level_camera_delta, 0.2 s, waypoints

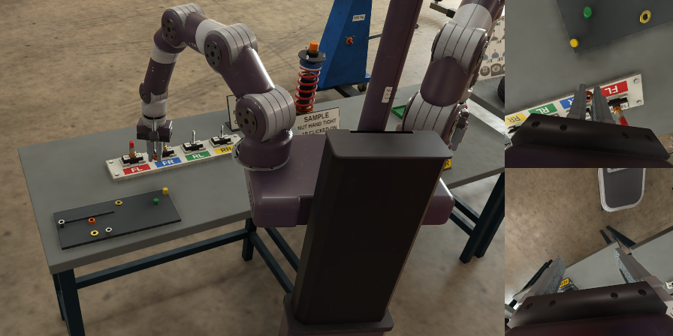R 606 784 1208, 0 100 0, -99 0 -12, 94. L -208 927 1244, 0 100 0, -100 0 5, 15. Base. Camera 1013, 6 60 80, 100 -9 0

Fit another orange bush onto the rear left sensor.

R500500500500500500500 L532492548501500499485 B500500500
